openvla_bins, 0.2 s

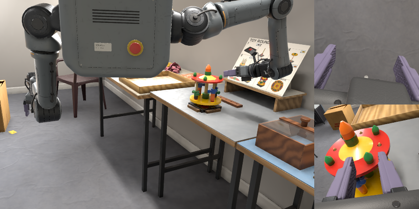R 364 -157 1409, -66 3 75, 75 -5 66, 36. L -630 52 1465, -16 85 50, 99 12 13, 94. Base. Camera 1300, 4 -95 -32

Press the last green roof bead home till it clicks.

129 130 127 113 127 152 107 128 128 128 128 128 128 255 128 128 128
